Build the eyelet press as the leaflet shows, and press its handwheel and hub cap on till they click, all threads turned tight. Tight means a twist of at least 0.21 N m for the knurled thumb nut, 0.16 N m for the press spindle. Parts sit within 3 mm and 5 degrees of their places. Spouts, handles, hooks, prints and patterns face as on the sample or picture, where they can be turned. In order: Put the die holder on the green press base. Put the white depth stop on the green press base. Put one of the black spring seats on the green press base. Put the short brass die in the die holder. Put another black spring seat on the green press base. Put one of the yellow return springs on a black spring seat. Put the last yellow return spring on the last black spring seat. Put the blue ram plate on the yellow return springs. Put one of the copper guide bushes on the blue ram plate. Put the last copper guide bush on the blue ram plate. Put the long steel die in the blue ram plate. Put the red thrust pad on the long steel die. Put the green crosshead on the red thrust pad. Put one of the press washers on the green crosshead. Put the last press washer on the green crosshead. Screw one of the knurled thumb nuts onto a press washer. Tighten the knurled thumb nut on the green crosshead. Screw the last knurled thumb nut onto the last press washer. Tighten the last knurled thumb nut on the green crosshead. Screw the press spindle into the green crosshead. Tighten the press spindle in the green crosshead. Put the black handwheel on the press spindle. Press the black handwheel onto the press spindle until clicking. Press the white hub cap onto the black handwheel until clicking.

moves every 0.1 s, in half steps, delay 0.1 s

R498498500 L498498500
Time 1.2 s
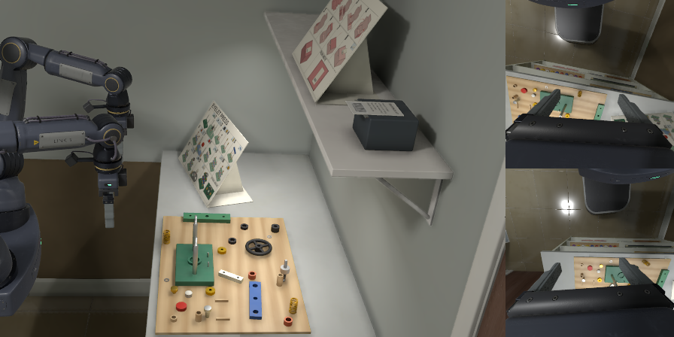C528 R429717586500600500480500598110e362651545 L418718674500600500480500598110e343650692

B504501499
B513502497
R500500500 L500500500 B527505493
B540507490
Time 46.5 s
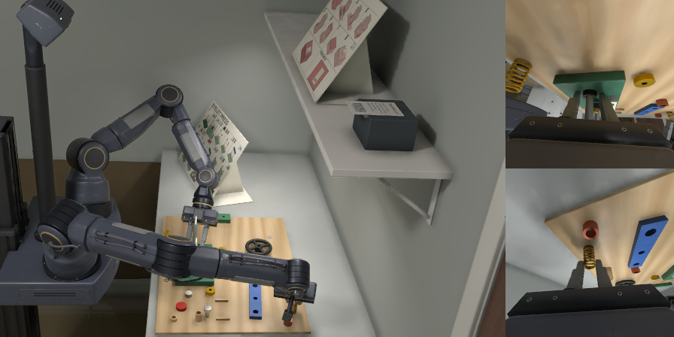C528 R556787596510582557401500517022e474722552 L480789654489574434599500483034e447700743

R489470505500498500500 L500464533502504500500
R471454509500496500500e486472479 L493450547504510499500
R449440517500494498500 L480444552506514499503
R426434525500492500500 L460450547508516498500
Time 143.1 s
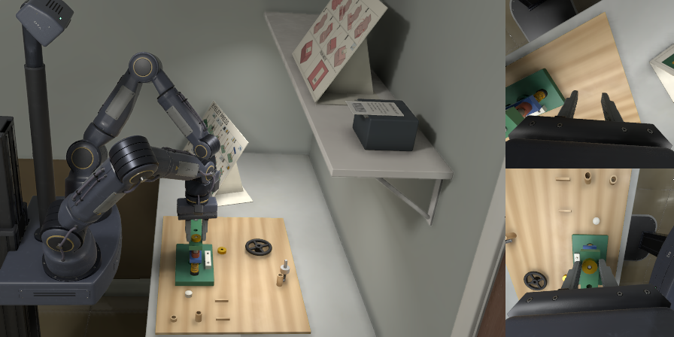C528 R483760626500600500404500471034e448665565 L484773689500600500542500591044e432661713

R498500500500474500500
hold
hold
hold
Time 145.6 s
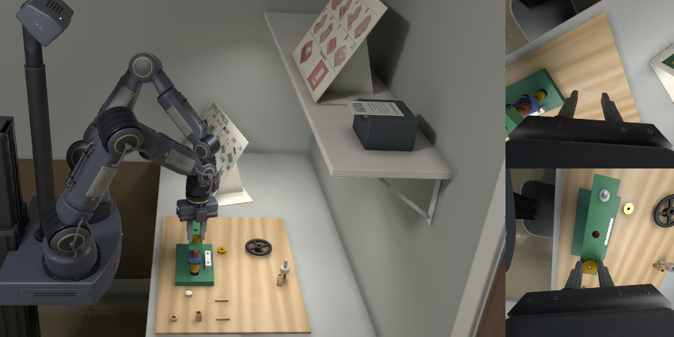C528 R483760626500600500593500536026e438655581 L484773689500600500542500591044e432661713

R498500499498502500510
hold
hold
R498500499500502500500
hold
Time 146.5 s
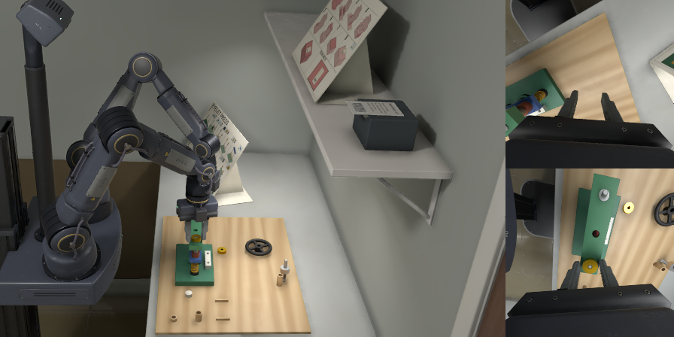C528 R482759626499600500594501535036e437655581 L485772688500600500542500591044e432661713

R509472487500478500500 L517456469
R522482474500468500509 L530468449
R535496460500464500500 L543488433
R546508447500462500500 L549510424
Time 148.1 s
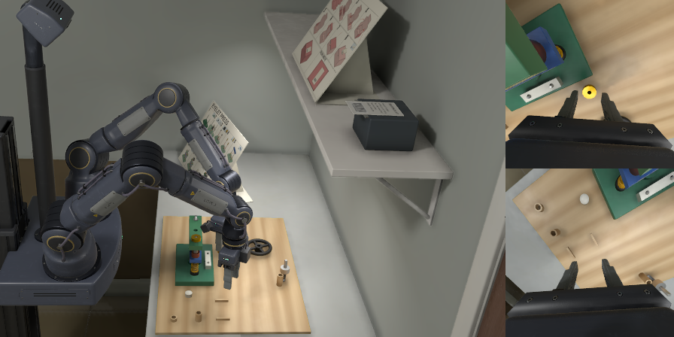C528 R510773595500600500533500594045e453668566 L502789661500600500542500591044e455677694

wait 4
R499498502
hold
hold
hold
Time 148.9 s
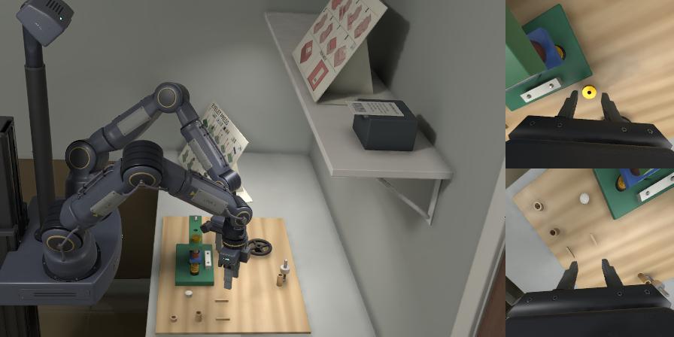C528 R510773595500600500533500595045e453668567 L502789661500600500542500591044e455677694

L496508501
L494516500
L494524501
L498524500500500500460
L498518500500500500460
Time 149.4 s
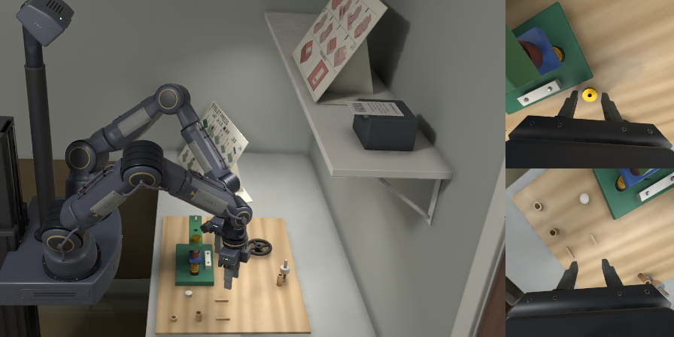C528 R510773595500600500533500595045e453669567 L502792661500600500542500591044e456678693

L500508500500500500460
L498502500
L498498500500500500469
hold
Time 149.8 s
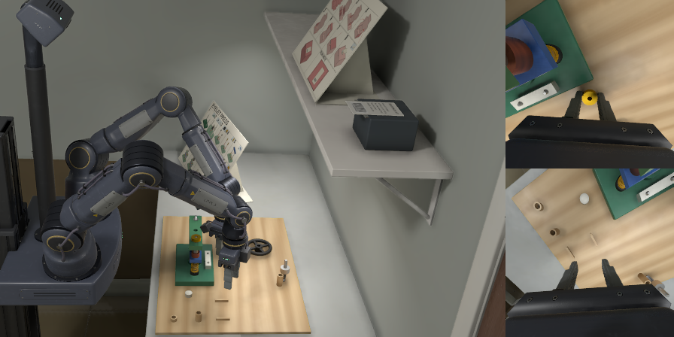C528 R510773595500600500533500595045e453668567 L502795661500600500542500591028e457680693

hold
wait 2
L498484500e496496509
L498468500e489488513
L499448502
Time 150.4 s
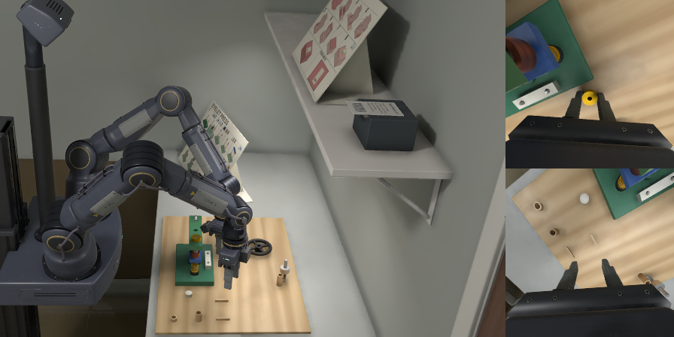C528 R510773595500600500533500595045e453669567 L502793661500600500542500591028e457679693

L498434500500498500500
L496416499500484500500
L491408498500470500500
L483402496500462500500
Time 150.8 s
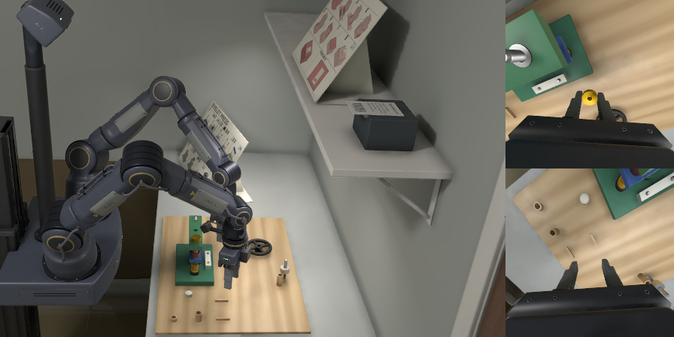C528 R510773595500600500533500595045e453669566 L502779661500600500535500593028e451673695

L474404494500462500500
L463408491500462500500
L451416488500460500500
L438434485500460500500
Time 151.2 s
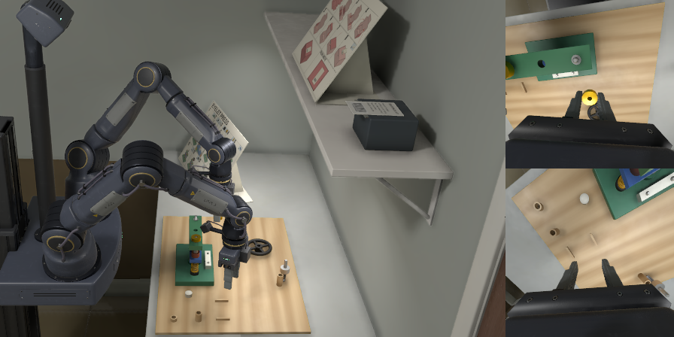C528 R510773595500600500533500595045e453669566 L496760659500600500509500600028e440662696

L432450482500462500500
L435474481500462502500
L447498485500462502500
L465518492500466500500
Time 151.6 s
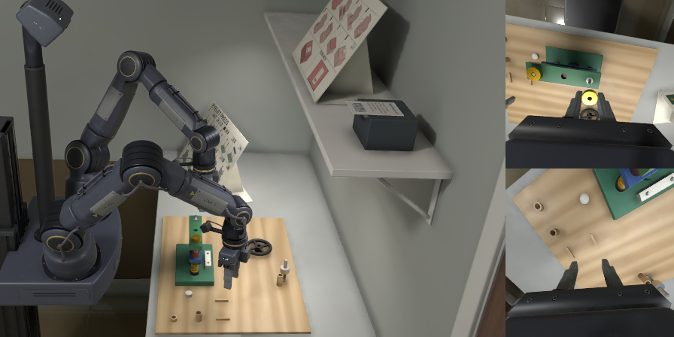C528 R510773595500600500533500595045e453669567 L483751656500600500481500598028e428655696

L481524497500472500500
L491516498500484500500
hold
hold
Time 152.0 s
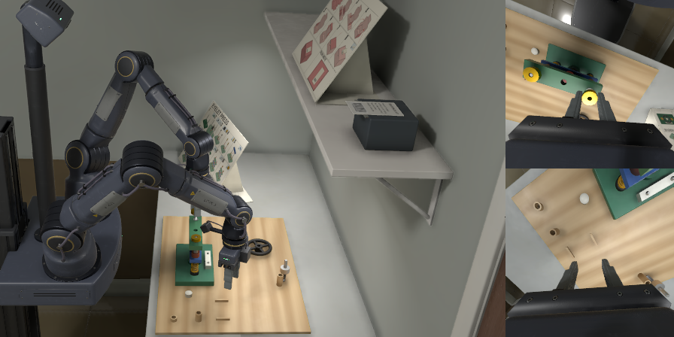C528 R510773595500600500533500595045e453669567 L480755655500600500465500594028e427654694

L499498502
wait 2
L498504500
L498508500
L499512502
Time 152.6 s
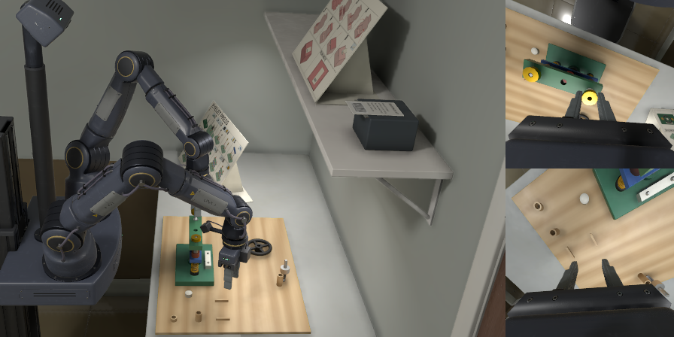C528 R510773595500600500533500595045e453669567 L480756655500600500466500594028e427654694

L499512502
L498512500
L498512500
hold
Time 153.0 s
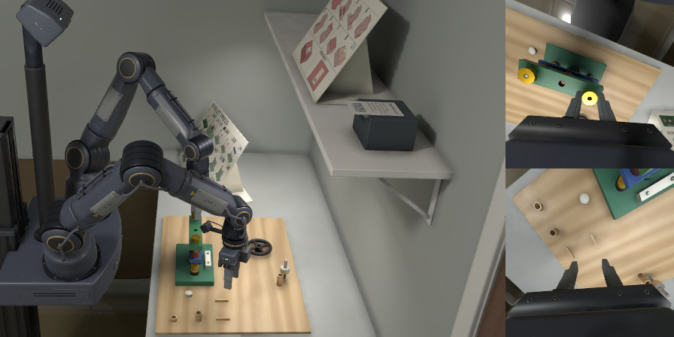C528 R510773595500600500533500595045e453669567 L480759655500600500466500594028e428655693

hold
hold
L498500500500542500500
L498500500500586500500
L498500500500608500500
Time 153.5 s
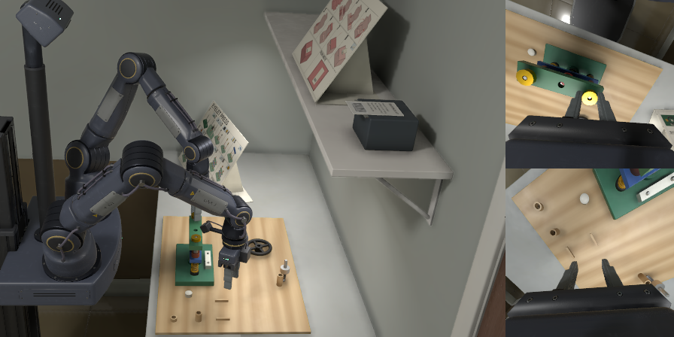C528 R510773595500600500533500595045e453669567 L480759655500600500475500597028e429655694

L498500500500608500500
L498500500500610500500
L498500500500610500500
L498500500500608500500
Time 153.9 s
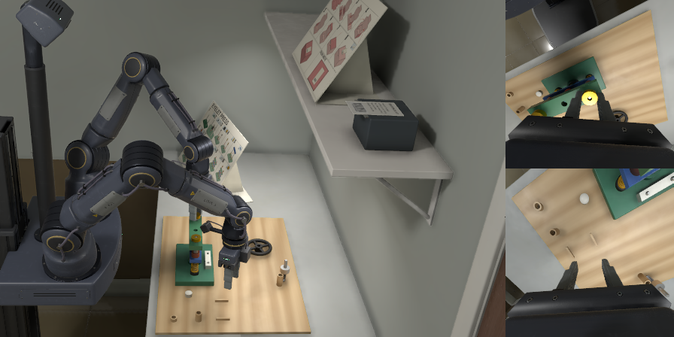C528 R510773595500600500533500595045e453669567 L480759655500600500549500587028e431657699

L498500500500610500500
L498500500500610500500
L498500499500610500500
L498500499500610500500
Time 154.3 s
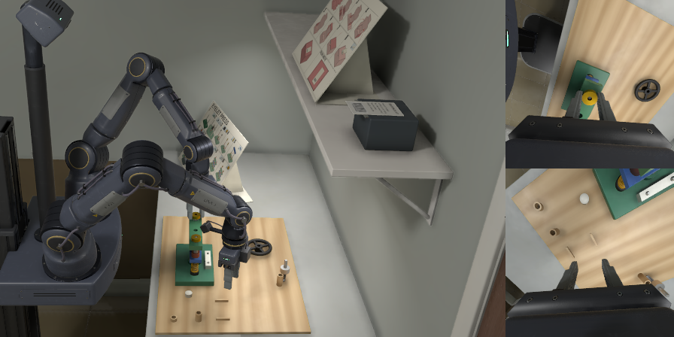C528 R510773595500600500533500595045e453669567 L480759655500600500596500528028e434660704

L498500499500610500500e520520528
L498500499500610500500
L498500500500610500500
L498500500500610500500
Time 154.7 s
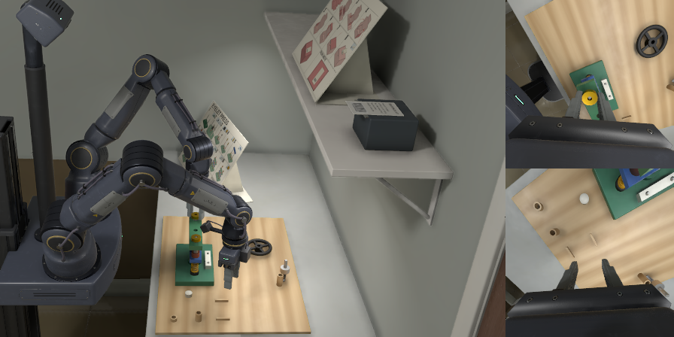C528 R510773595500600500533500595045e453669567 L480759655500600500589500454028e437663709

L498500500500608500500
L498500500500610500500
L498500500500608500500
L496500501500610500500
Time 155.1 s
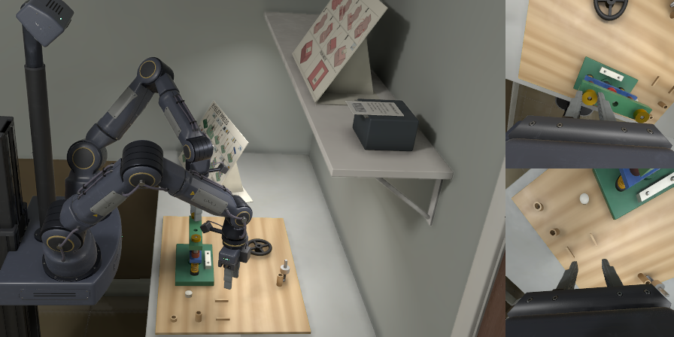C528 R510773595500600500533500595045e453669566 L480759655500600500530500405028e440667714

L496500501500608500510
L498500500500610500507
L498500500500602500500
L498500500500566500500
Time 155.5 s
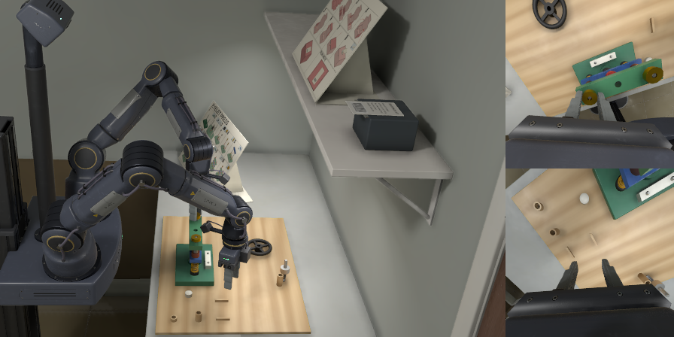C528 R510773595500600500533500595045e453669566 L480759655500600500455500411028e443672718

L498500500500528500500
hold
hold
hold
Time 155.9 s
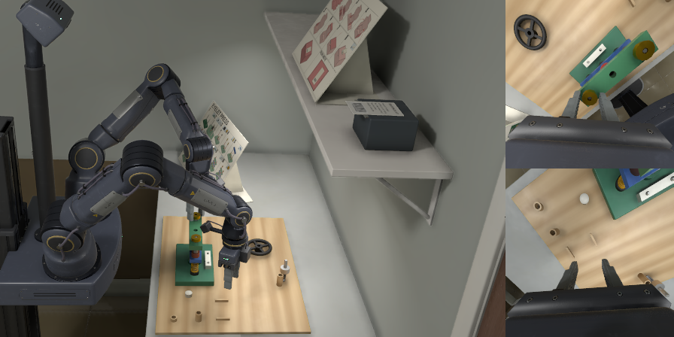C528 R510773595500600500533500595045e453669566 L480759655500600500431500428035e445674720

hold
L498500500500456500500
L498500500500412500500e493486487
L498498499500392500500
L498498500500388500500
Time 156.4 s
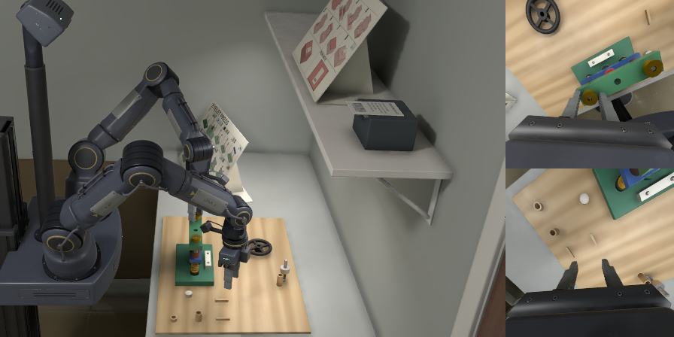C528 R510773595500600500533500595045e453669567 L480760655500600500473500404035e443671717

L498498500500390500500
L498498500500390500500
L498498500500388500500
L498498500500390500500
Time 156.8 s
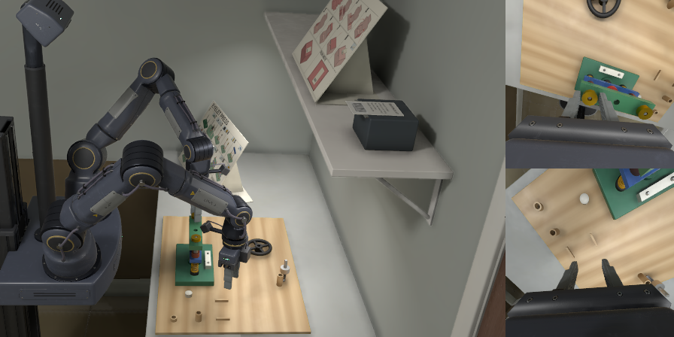C528 R510773595500600500533500595045e453669567 L480759655500600500541500409035e440667714

L498500500500392500500
L498500500502390500500
L498498500500390500500
L498498500500390500500
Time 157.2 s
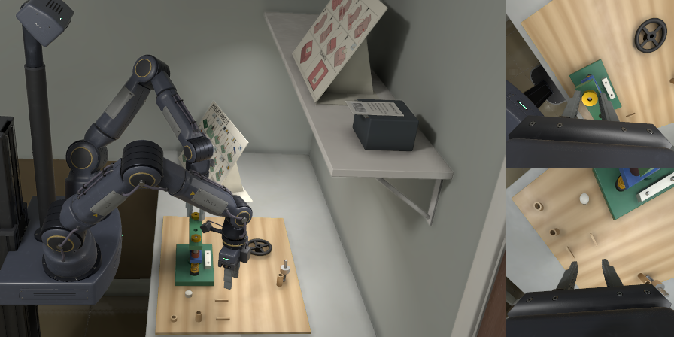C528 R510773595500600500533500595045e453669567 L480760655500600500593500464035e437663709

L498498500500390500500
L498500499500388500500
L498498500500392500500
L498498500500392500500
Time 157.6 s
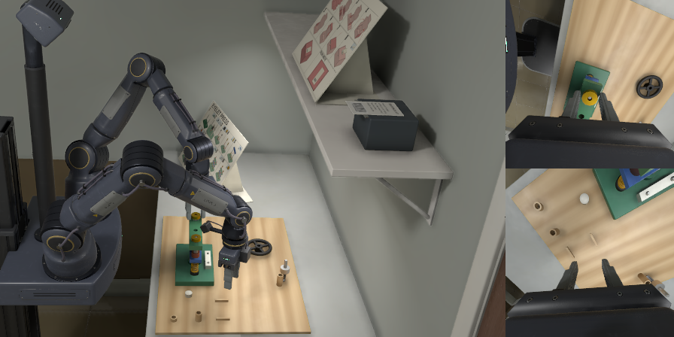C528 R510773595500600500533500595045e453669567 L480760655500600500592500540035e434660704

L498498500500388500500
L498500500500388500500
L498500500500390500500
L498498500500390500500
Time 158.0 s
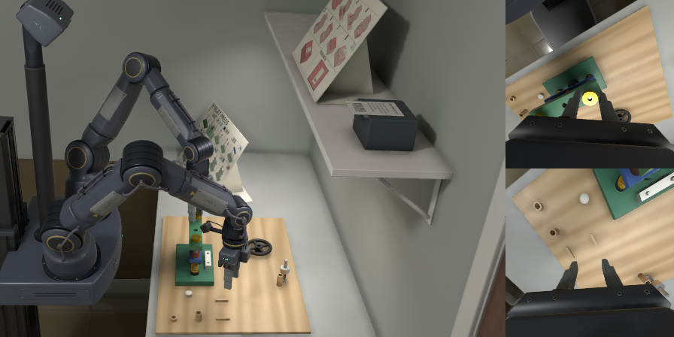C528 R510773595500600500533500595045e453669567 L480760655500600500536500593035e432657699

L498498500500390500500
L498498500500390500500e491494480
L498500500500390500500
L497500503500392500500
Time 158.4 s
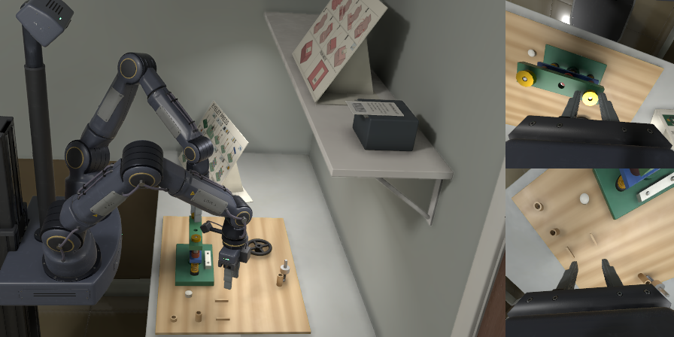C528 R510773595500600500533500595045e453669567 L480759655500600500460500592035e429655693

L496498501500390500500
L496498501500388500500
L498498500500388500500
L500500500500390500500
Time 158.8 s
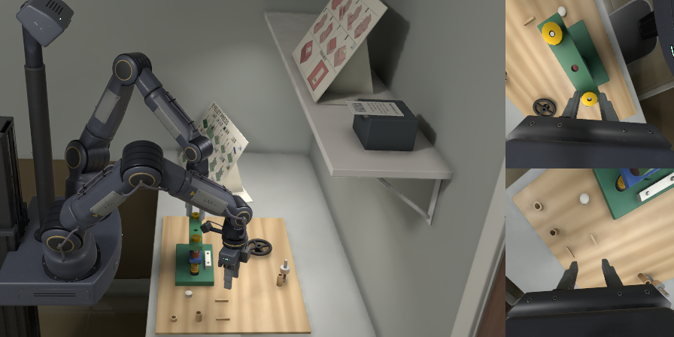C528 R510773595500600500533500595045e453669567 L480759655500600500407500537035e426654688

L500500500500388500500
L498500500500390500465
L496498501500390500500
L496498501500398500500
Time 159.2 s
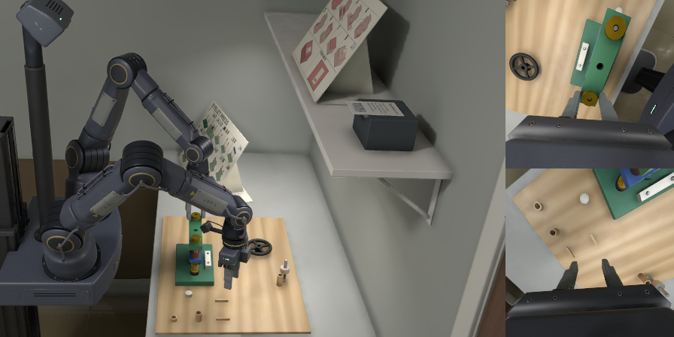C528 R510773595500600500533500595045e453669567 L480760655500600500409499459035e424653681

L499498502500434500500
L499500502
hold
hold
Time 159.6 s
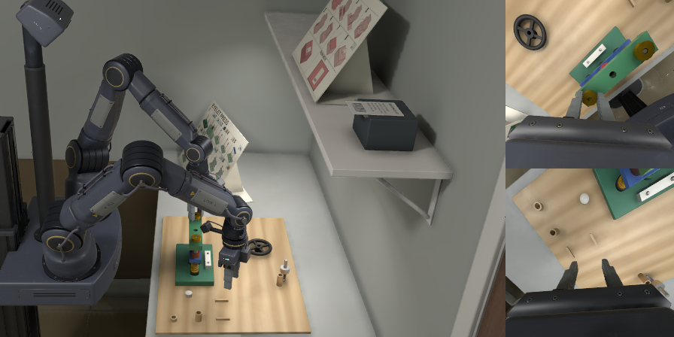C528 R510773595500600500533500595045e453669567 L480759655500600500431500428026e422653676

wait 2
L498500500500546500500
L498500500500590500500
L498500500500612500500
L498500500500614500500
